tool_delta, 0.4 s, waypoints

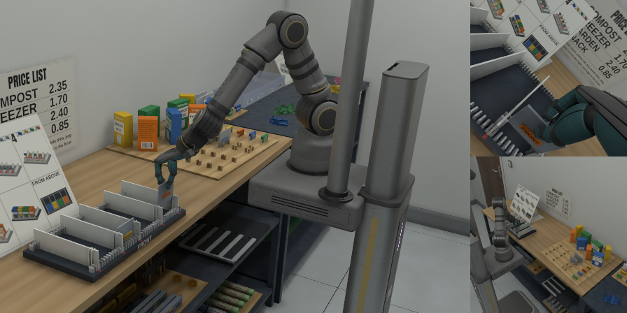R -147 642 1409, -2 100 -4, -92 0 40, 0, tips 12 32 105, 18 44 105, 2 44 105. Base. Camera 757, 2 36 93, 100 -6 0

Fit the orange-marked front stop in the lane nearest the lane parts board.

R501501522t501508498i499495498m501497499 B500500500
